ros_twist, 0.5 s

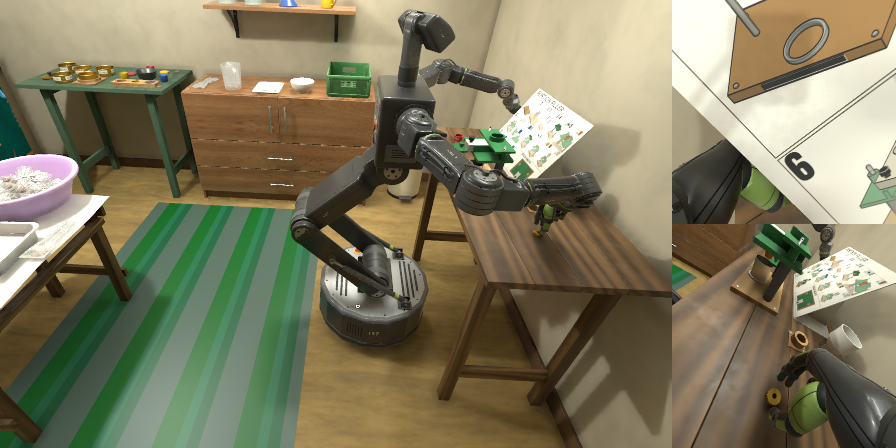R 441 -338 841, -1 0 -100, 27 96 -1, 38, tips 15 20 124, 24 73 125, 6 73 125, -10 40 66, -21 39 60. L 618 392 843, 0 0 -100, -100 0 0, 38, tips 15 -20 125, 24 -74 125, 7 -73 125, -10 -40 66, -22 -39 60. Base. Camera -157 -1244 1476, -2 80 -60, 100 5 3

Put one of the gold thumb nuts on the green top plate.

right_twist: {linear: {x: 0.001, y: 0.004, z: 0.000}, angular: {x: 0.00, y: 0.00, z: 0.00}}
right_gripper: {position: 0.037}
right_thumb: {thumb_x: 0.000, thumb_y: 0.000, thumb_z: 0.000}
right_index: {index_x: 0.000, index_y: 0.000, index_z: 0.000}
right_middle: {middle_x: 0.000, middle_y: 0.000, middle_z: 0.000}
right_ring: {ring_x: 0.000, ring_y: 0.000, ring_z: 0.000}
right_little: {little_x: 0.000, little_y: 0.000, little_z: 0.000}
left_twist: {linear: {x: 0.000, y: 0.000, z: 0.000}, angular: {x: 0.00, y: 0.00, z: 0.00}}
left_gripper: {position: 0.038}
left_thumb: {thumb_x: 0.000, thumb_y: 0.000, thumb_z: 0.000}
left_index: {index_x: 0.000, index_y: 0.000, index_z: 0.000}
left_middle: {middle_x: 0.000, middle_y: 0.000, middle_z: 0.000}
left_ring: {ring_x: 0.000, ring_y: 0.000, ring_z: 0.000}
left_little: {little_x: 0.000, little_y: 0.000, little_z: 0.000}
cmd_vel: {linear: {x: 0.000, y: 0.000}, angular: {z: 0.000}}
